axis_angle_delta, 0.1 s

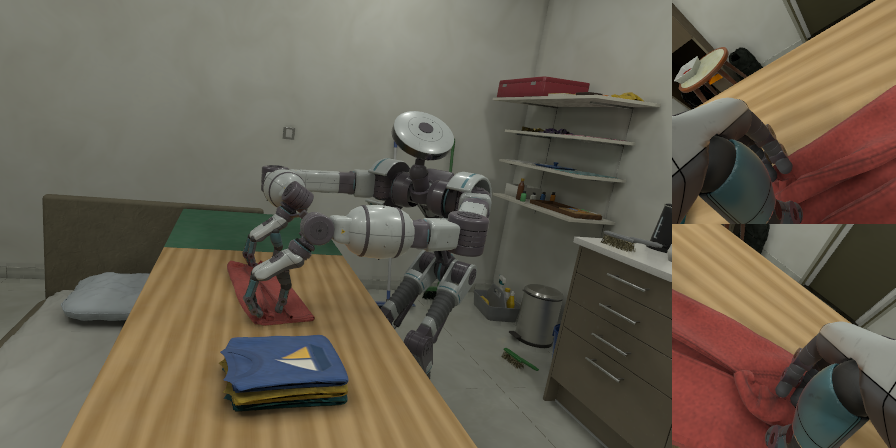R 801 -155 47, -7 5 -100, 85 -52 -8, 34, tips 21 31 153, 30 85 154, 6 85 155. L 997 105 37, -4 2 -100, -89 45 5, 35, tips 21 -30 153, 30 -85 154, 6 -86 154. Base. Camera 1770 971 551, -74 -64 -22, -67 74 11

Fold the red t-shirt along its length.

right position: 0.8 0.4 0.2; rotation: 0.25 0.39 -0.89 6.2; gripper: 3.5; thumb: 0.0 -0.1 0.0; index: 0.0 0.0 0.0; middle: 0.0 0.1 0.0
left position: -0.1 -0.3 0.0; rotation: 0.41 0.91 0.00 2.5; gripper: 3.5; thumb: 0.0 0.0 0.0; index: 0.0 -0.1 0.0; middle: 0.0 0.0 0.0
base: 0.0 0.0 0.0
